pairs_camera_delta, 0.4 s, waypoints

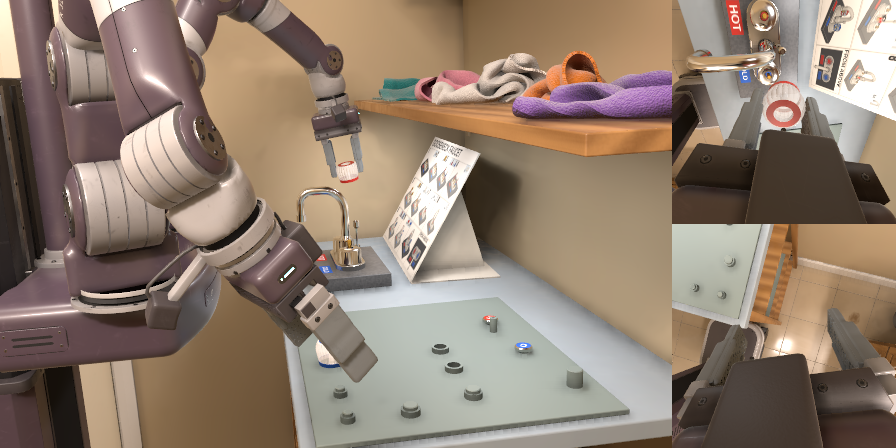R -8 111 615, 52 73 45, 53 14 -84, 94. L 23 -117 1397, 22 92 32, 97 -19 -12, 45. Base. Camera 423, -6 -98 -21

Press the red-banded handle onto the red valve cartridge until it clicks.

R: position x=+1 y=+1 z=+0 rotation rx=-0.3 ry=-0.4 rz=-0.2 | L: position x=-12 y=-13 z=+82 rotation rx=-2.5 ry=-10.2 rz=+0.0 grip=-11 | base forward=+0 left=+0 turn_left=+0.0
